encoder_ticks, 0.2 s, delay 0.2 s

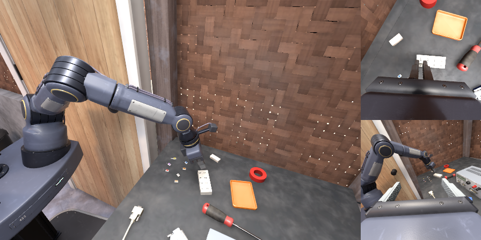R joints 26 11 -4 118 64 81 58, 401 -185 297, 33 94 -13, 90 -35 -24, 110. L joints -28 67 -61 74 44 40 167, 661 255 70, 36 11 -93, 29 -96 0, 9. Torso joints 503. Camera 710 -239 595, -22 80 -55, 96 26 0
2349,2174,2000,3390,2781,2965,2706,110,1728,2810,1355,2885,2553,2499,3952,9,503

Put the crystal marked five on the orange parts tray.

2349,2174,2000,3390,2781,2965,2706,110,1731,2808,1367,2874,2528,2486,3881,9,503
